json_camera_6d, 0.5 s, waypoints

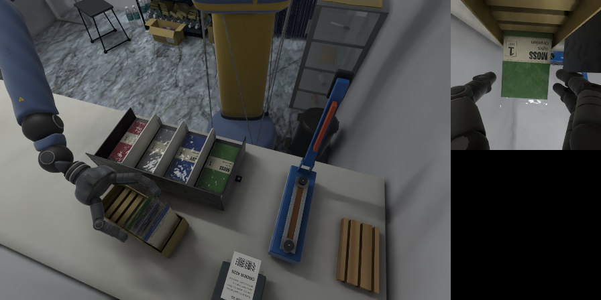R -235 167 617, 84 54 0, 49 -75 45, 113, tips 0 -69 177, 15 67 178, -15 67 179. Base. Camera 756, -5 -54 -84
{"arm": {"position": [-0.235, 0.167, 0.617], "rotation": [-0.246, 0.380, 0.892, 0.486, -0.748, 0.453], "gripper": 0.113, "thumb": [0.000, -0.069, 0.177], "index": [0.015, 0.067, 0.178], "middle": [-0.015, 0.067, 0.179]}, "base": [0.000, 0.000, 0.000]}

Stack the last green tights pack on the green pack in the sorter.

{"arm": {"position": [-0.221, 0.175, 0.617], "rotation": [-0.243, 0.379, 0.893, 0.492, -0.745, 0.450], "gripper": 0.114, "thumb": [0.000, -0.070, 0.177], "index": [0.015, 0.067, 0.178], "middle": [-0.015, 0.067, 0.179]}, "base": [0.000, 0.000, 0.000]}
